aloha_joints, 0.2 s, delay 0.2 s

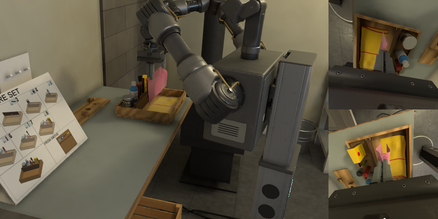R joints 134 26 -127 97 -70 37 52, 536 -256 195, 0 0 -100, -97 -22 0, 2. L joints 129 -14 -113 75 -69 45 102, 496 -70 193, 0 0 -100, 98 22 0, 2. Torso joints 671. Base. Camera -208 1120 638, 43 -81 -40, -88 -48 3
[2.252, -0.237, -1.964, 1.305, -1.203, 0.785, 1.777, 0.02, 2.345, 0.446, -2.225, 1.689, -1.227, 0.644, 0.899, 0.02, 0.671, 0.000, 0.000, 0.000]

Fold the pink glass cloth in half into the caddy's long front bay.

[2.164, -0.241, -2.015, 1.273, -1.172, 0.713, 1.760, 0.00, 2.243, 0.414, -2.237, 1.618, -1.185, 0.584, 0.886, 0.00, 0.671, 0.000, 0.000, 0.000]
